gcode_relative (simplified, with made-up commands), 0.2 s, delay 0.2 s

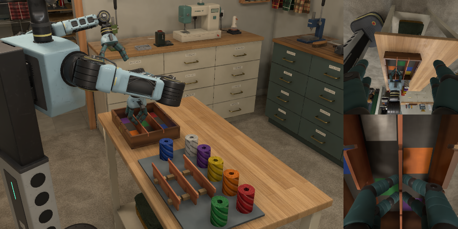R 400 -69 55, 5 12 -99, -92 38 0, 0, tips 19 -7 130, 19 8 129, -19 7 130, -19 -8 130. L 533 236 250, -14 -46 -88, 95 -31 0, 112, tips 19 66 131, 19 -66 131, -19 -66 131, -19 66 131. Base. Camera -504 -1116 748, 66 61 -44, 67 -74 0

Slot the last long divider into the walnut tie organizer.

T1 G91 G1 X0.0 Y0.0 Z0.0 A0.0 B0.0 C0.0 S7.8
T1 M100 (thumb) 0.0 -4.9 0.2
T1 M100 (index) 0.0 2.2 0.3
T1 M100 (middle) 0.0 3.9 0.4
T1 M100 (ring) 0.0 -4.9 0.5
